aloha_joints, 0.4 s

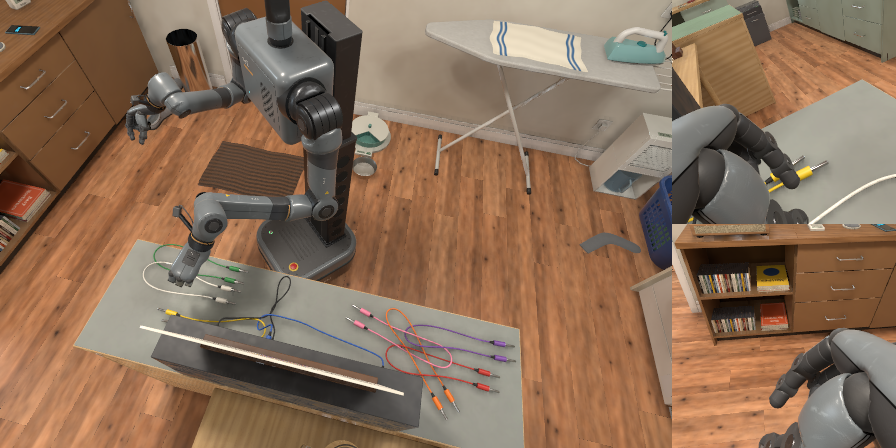R joints -6 21 -19 135 -14 -96 104, 484 -255 169, 46 30 -83, 32 -93 -16, 11, tips 17 27 124, 25 65 125, 6 44 75, -13 40 67. L joints 0 13 -9 118 -6 -79 58, 550 264 119, 22 -25 -94, -78 -62 -2, 8, tips 17 -27 123, 25 -60 124, 6 -44 74, -13 -40 66. Torso joints 713. Base. Camera 456 823 1076, -32 -41 -85, -83 56 5
[0.003, 0.228, -0.165, 2.067, -0.112, -1.376, 1.018, 0.09, 0.017, -0.027, 0.123, 0.025, -0.060, 0.124, 0.006, -0.044, 0.074, -0.013, -0.040, 0.066, -0.106, 0.364, -0.338, 2.349, -0.252, -1.676, 1.817, 0.12, 0.017, 0.027, 0.124, 0.025, 0.065, 0.125, 0.006, 0.044, 0.075, -0.013, 0.040, 0.067, 0.713, 0.000, 0.000, 0.000]

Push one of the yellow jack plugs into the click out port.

[-0.015, 0.225, -0.131, 1.991, -0.172, -1.311, 1.302, 0.11, 0.017, -0.027, 0.124, 0.026, -0.066, 0.125, 0.006, -0.044, 0.075, -0.013, -0.041, 0.067, -0.107, 0.364, -0.338, 2.349, -0.252, -1.675, 1.817, 0.12, 0.017, 0.026, 0.124, 0.025, 0.065, 0.125, 0.006, 0.044, 0.074, -0.013, 0.040, 0.067, 0.714, 0.000, 0.000, 0.000]
